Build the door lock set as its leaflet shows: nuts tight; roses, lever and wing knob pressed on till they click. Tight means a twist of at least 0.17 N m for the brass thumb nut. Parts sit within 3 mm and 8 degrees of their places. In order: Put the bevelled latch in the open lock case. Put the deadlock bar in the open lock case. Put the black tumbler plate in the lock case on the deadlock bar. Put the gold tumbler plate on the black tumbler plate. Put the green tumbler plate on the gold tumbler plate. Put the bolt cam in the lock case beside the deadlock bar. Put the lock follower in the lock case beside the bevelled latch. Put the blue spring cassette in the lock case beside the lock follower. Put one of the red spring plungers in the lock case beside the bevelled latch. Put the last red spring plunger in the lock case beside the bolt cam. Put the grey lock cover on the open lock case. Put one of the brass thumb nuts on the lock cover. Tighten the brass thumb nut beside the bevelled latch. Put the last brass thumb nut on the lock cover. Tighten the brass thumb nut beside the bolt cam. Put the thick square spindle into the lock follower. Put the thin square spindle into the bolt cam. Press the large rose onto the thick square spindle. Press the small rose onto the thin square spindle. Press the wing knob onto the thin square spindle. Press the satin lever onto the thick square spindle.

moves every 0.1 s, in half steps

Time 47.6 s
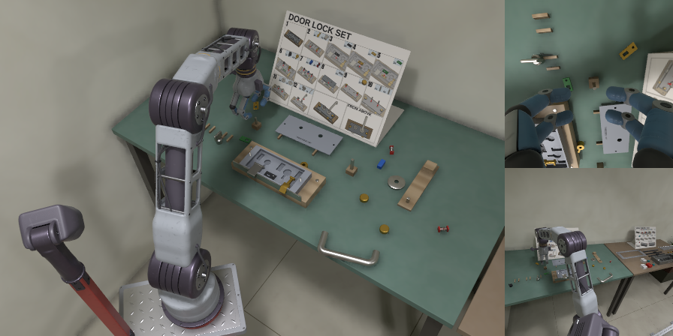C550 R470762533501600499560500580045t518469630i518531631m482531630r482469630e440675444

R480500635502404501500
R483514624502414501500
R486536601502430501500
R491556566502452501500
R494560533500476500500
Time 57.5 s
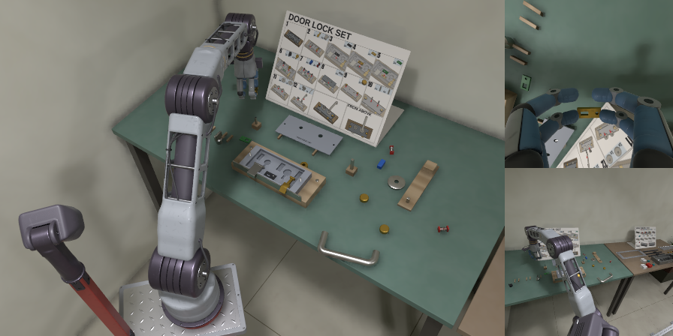C550 R468765552500600500516500599016t518480629i518512627m482522631r482477631e442687462

R528480377500594500500
R529494371500600500500
R529500371500600500500
R529500371498602499500
R529500371497602501500
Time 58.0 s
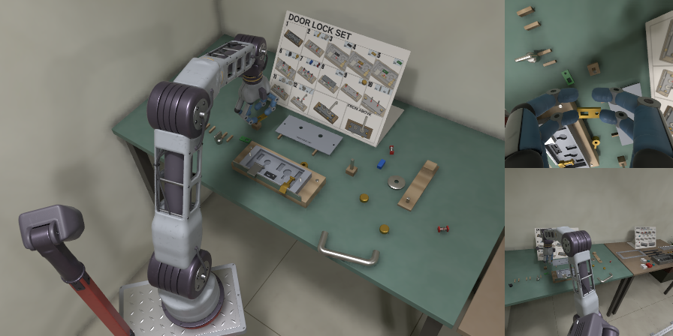C550 R476762520500600501586499551016t518480629i518512627m482522631r482477631e440671436

R529500371499602502500
R530500371500600500500
R530500371498600499500
R528506377498596499500
R525516389498588499500
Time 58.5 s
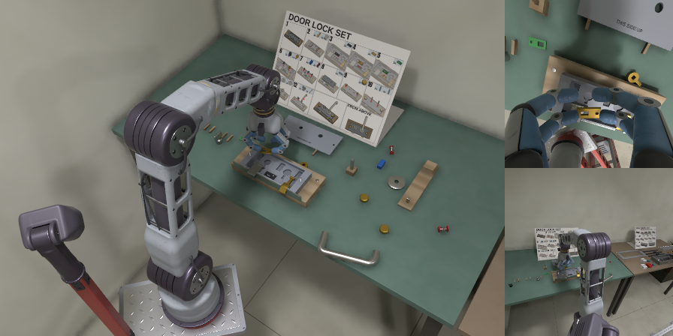C550 R483763486500600501593500464016t518480629i518512627m482522631r482477631e434664413

R515534426498560499500
R507546464498530499500
R502536490
hold
hold
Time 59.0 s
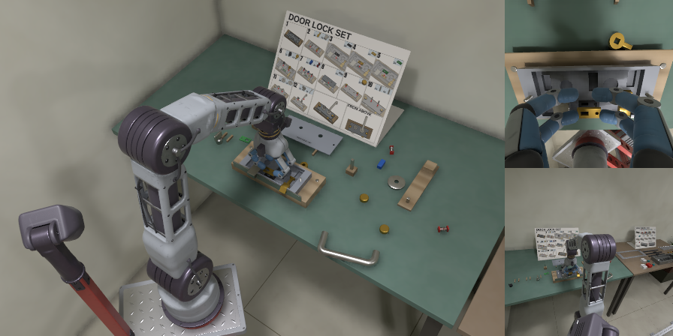C550 R485770476500600501580500439016t518480629i518512627m482522631r482477631e433664409

hold
hold
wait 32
R500508500
R500514500
R500512500499500502500
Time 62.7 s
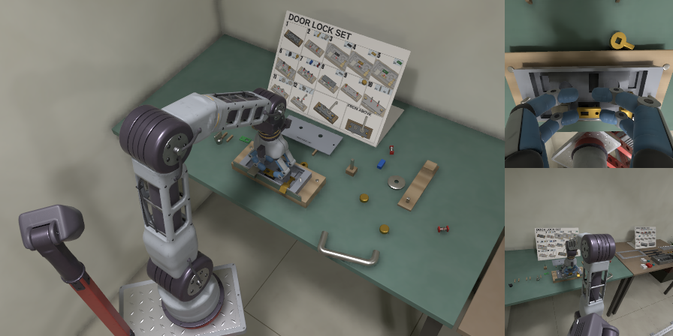C550 R485772476500600500580500440016t518480629i518512627m482522631r482477631e434664410

hold
hold
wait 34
R500502500
R500506500
R500508500
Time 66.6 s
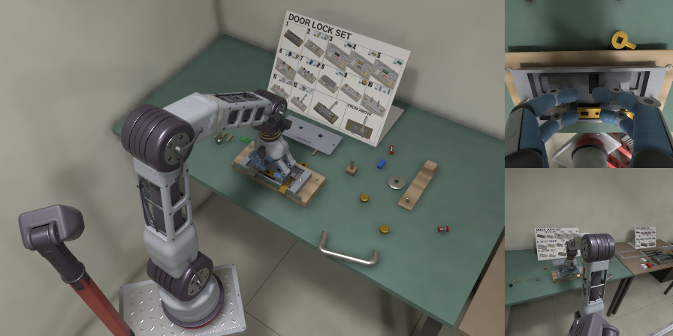C550 R485773476500600500580500440016t518480629i518512627m482522631r482477631e435664411

R500510500
R500512500
hold
R500504500
Rm500490496
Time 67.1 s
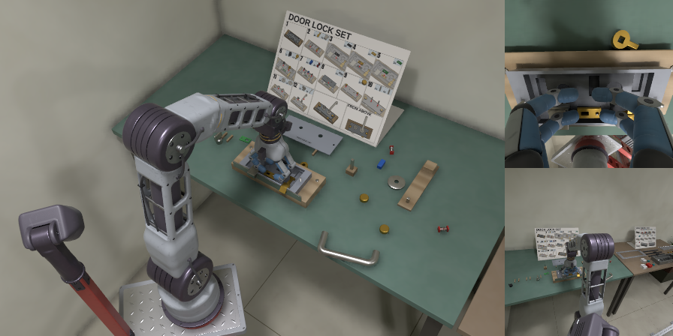C550 R485775476500600500580501440016t518480629i518512627m482523631r482478630e435664411

hold
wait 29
Ri500501500m500492496r500508497
Rt500497501i500508502m500497498r500502499
Rt500494502i500514503m500503499r500497500
Rt500493502i500514503m500505500r500495501
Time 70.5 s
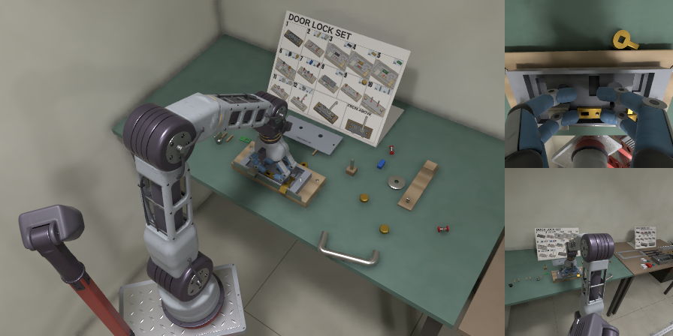C550 R485775476499600500580501440029t518476630i518521630m482524630r482477630e435664412

Rm500505500r500494501
Rr500493501
Rm500501500
Rr500493502
hold
Rr500494503
Rr500493503
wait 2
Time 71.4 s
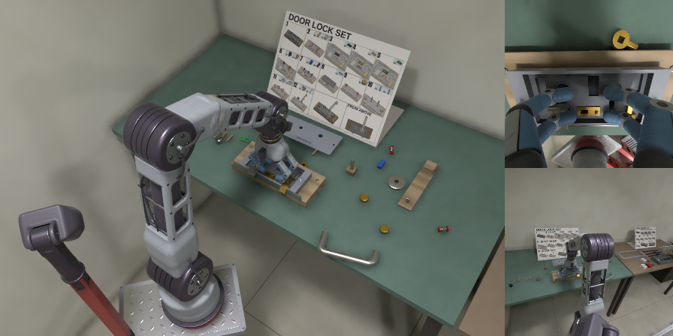C550 R485775476499600500580501440039t518472631i518527631m482528630r482474630e435664411

R499472502t500498500i500502500m500502500r500491503
R497444507501490498500t500497500i500504500m500503500r500488503
R490436524501454498500r500495500
R481450542500418500500r500502499
R476472555500394500500r500505498
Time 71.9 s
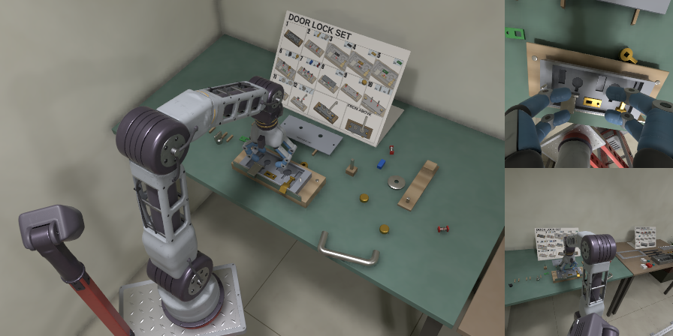C550 R484765479500600501591500458045t518469631i518530631m482530631r482464632e433663409

R473490560500384500500r500504499
R473500560500382500500
R475500561500382500500
R473500560502380501500
R473500560501380503500
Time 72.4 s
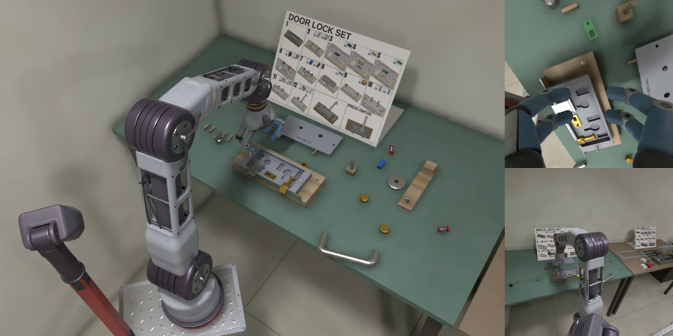C550 R477762496500600500576499565046t518469631i518531631m482531631r482469631e435665418

R473500560499382502500
R473500560500382500500
R473500560502380501500
R473500560502380501500
R473502560500382500500
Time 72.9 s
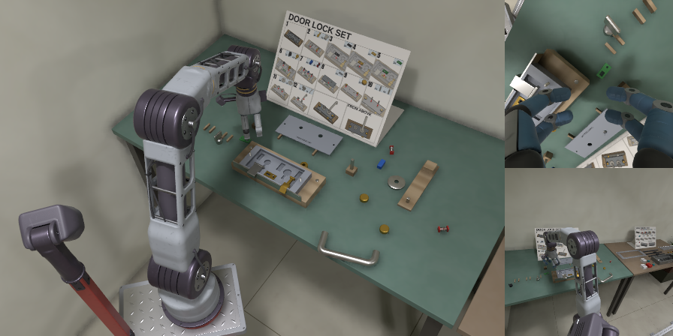C550 R470762512500600500480500598046t518469631i518531631m482531631r482469631e436668429

R474504559500384500500
R477524553500398500500
R481546542502418501500
R490558524502450501500
R496556509
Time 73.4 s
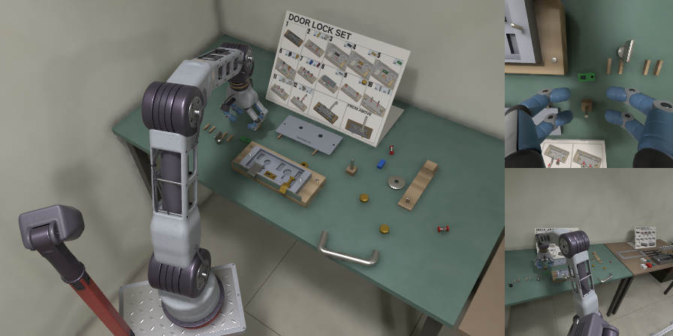C550 R465770524500600500416500554046t518469631i518531631m482531631r482469631e437672440

R499538502500496500500
hold
hold
hold
R503522497
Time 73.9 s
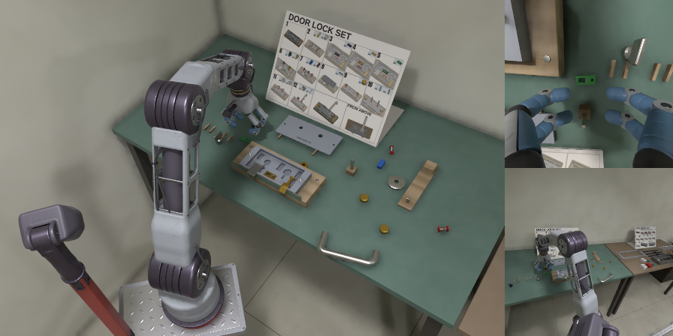C550 R464775524500600500415500553046t518469631i518531631m482531631r482469631e438673441

R507542494
R506552496
R503544497
R501528498
R501510498
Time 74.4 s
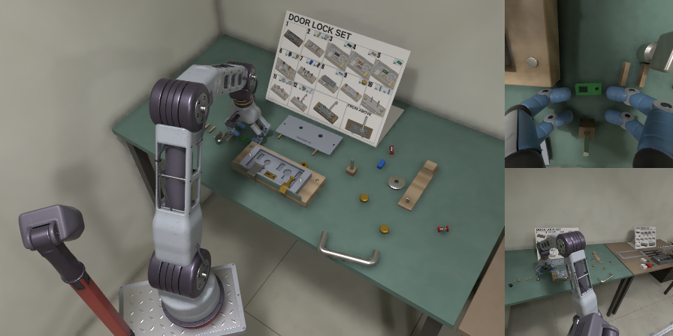C550 R465785523500600500415500553046t518469631i518531631m482531631r482469631e440675445

R500500500
hold
Ri500498500m500498500r500502500
Rt500504500i500495500m500495500r500505500
Rt500507500i500491500m500492500r500509500
Rt500510500i500489500m500489500r500511500
Rt500511500i500489500m500489500r500511500
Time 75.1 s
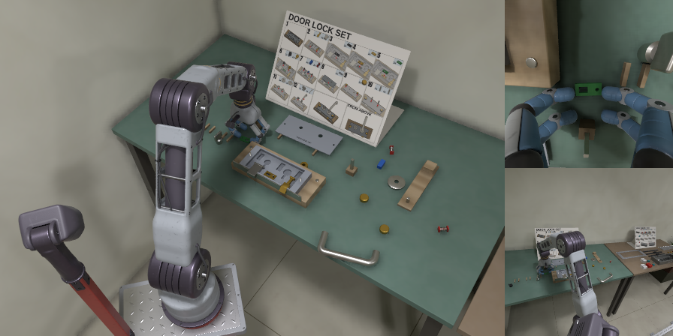C550 R465785523500600500415500553031t518476631i518523631m482523631r482477631e440675445

Rt500508500i500495500m500495500r500505500
Rt500497499i500498499
Rt500498497i500494496m500499498r500502498
Rt500499497i500492496m500496498r500504498
Rm500496498r500504498
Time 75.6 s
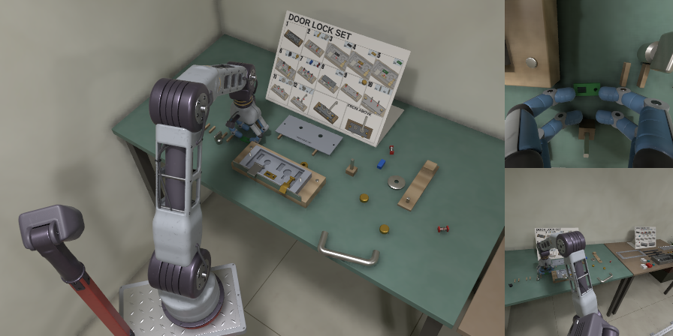C550 R465785523500600500415500553030t518475630i518520630m482517629r482483629e440675445

Rt500506498i500492498m500494498r500506498
Rt500508498i500491498m500494498r500506498
Rt500509498i500490497m500494499r500506499
Rt500509497i500489496m500496499r500504499
Rt500508497
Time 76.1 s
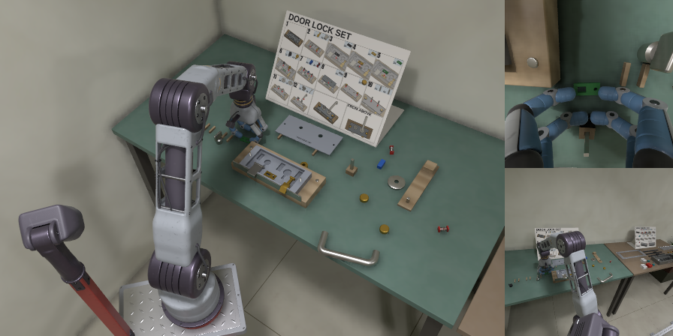C550 R466785523500600500415500553029t518475631i518521631m482509627r482491627e440675445

R500498500
R500476500
R500446500
R501410498500506500500
R503394493500516500500
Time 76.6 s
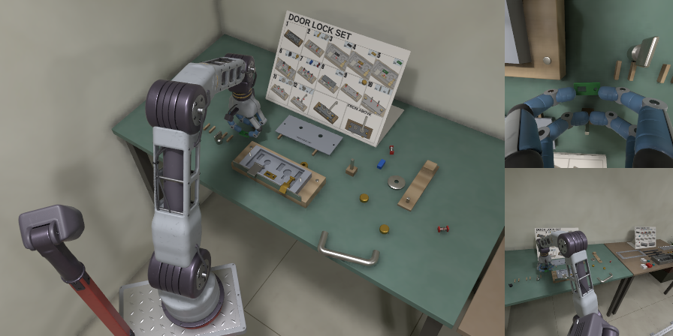C550 R466775523500600500416500554029t518476632i518520632m482508627r482492627e438673441

R508414471500550500500
R514450449500586500500
R517480437500606500500
R516494433499610502500
R516500433497612501500
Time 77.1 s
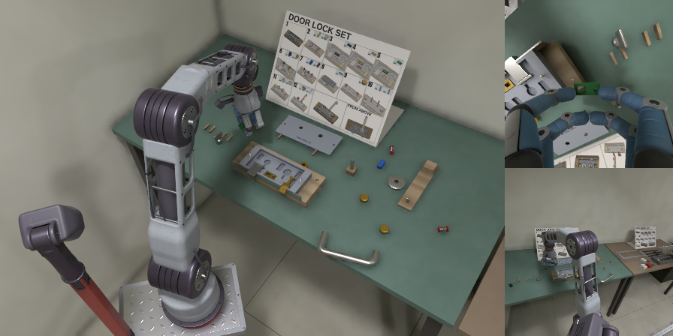C550 R469762511500600501472499596029t518476632i518520632m482508627r482492627e436667427

R516500435498612499500
R517502436498612499500
R518500434500612500500
R516500433500612500500
R516500435498612499500
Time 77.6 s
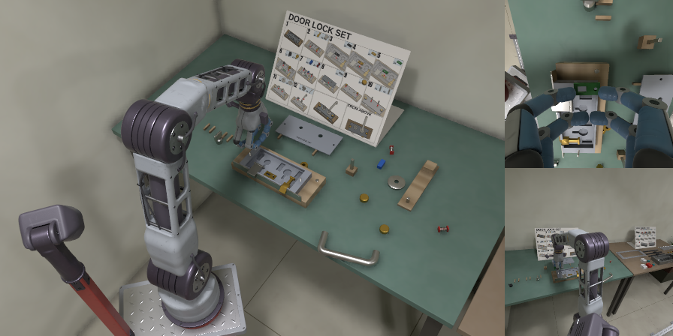C550 R473762494500600501566500575029t518476632i518520632m482508627r482492627e433664415

R516500435498612499500
R517500436498610499500
R517500436501610498500
R517502436500610500500
R516506435500608500500
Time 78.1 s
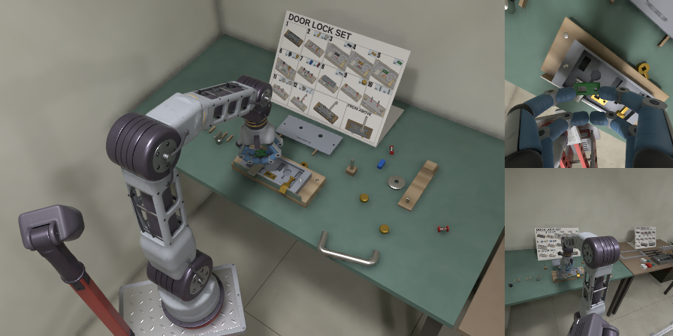C550 R477762477500600501599500486029t518476632i518520632m482508627r482492627e429663404

R514514443498600499500
R509532460498568499500
R504546480498534499500
R501536494
hold
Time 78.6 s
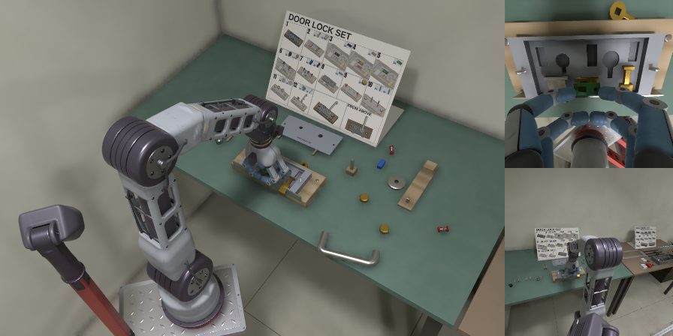C550 R480770468500600500579500439029t518476632i518520632m482508627r482492627e428663402

R500500500500500500500
hold
R500502500
R500506500
R500510500503500499500
R500508500
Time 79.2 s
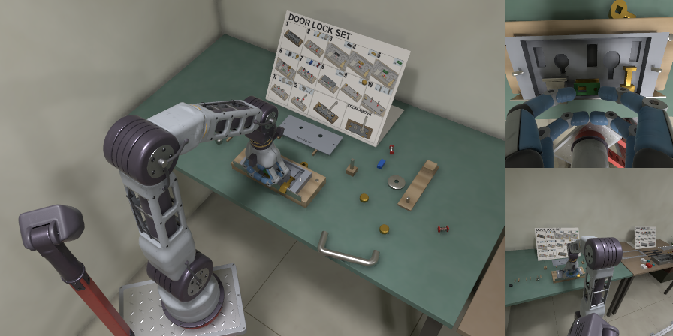C550 R479771468500600500579500439029t518476632i518520632m482508627r482492627e428663402

hold
hold
hold
R502502501
R502504501
R502506501
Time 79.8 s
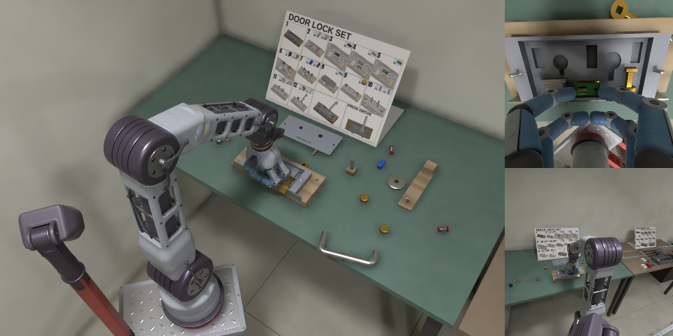C550 R480772468501600501579500439029t518476632i518520632m482508627r482492627e428663403

R500508500
R500510500
R500508500
R500506500
hold
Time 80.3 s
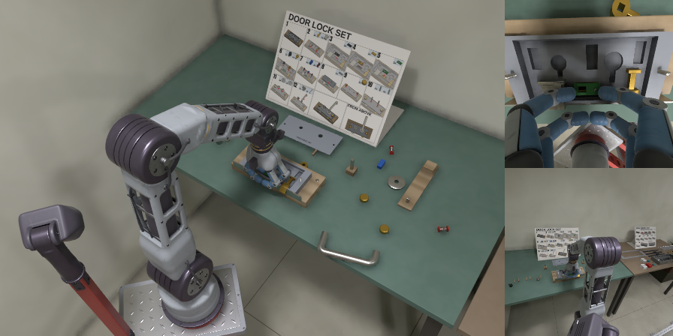C550 R480774468501600501579500439029t518476632i518520632m482508627r482492627e429663403

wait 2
Rt500504498i500494497
Rt500500501i500499500
Rt500499500i500501500m500501500r500499500
hold
Rt500498500i500502500m500502500r500498500
Rt500498500i500504500m500509502r500492502
Rt500497499i500506499m500514503r500486503
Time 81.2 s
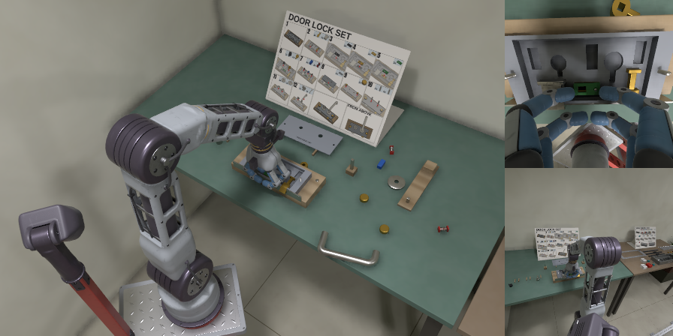C550 R480774468501600501579500439033t518474632i518522632m482511627r482489627e429663403

Rt500496499i500508499m500516503r500484503
Ri500505499r500488502
Ri500501500
hold
Rm500502500
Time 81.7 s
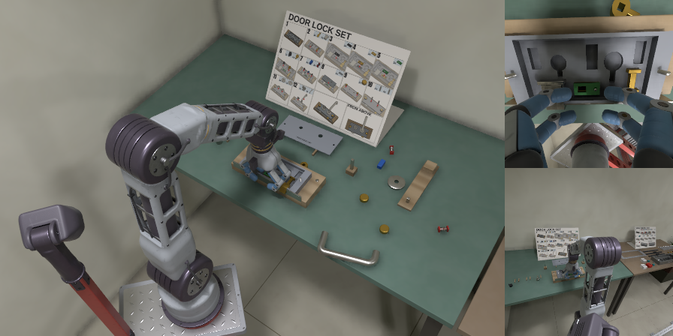C550 R480774468501600501579500439042t518470630i518528631m482526630r482473630e429663403

Rr500499500
R499486502i500496499m500497500r500504500
R497460503t500503500i500495499m500495500
R481444518497496501500t500507500i500496500
R454446545496490500500
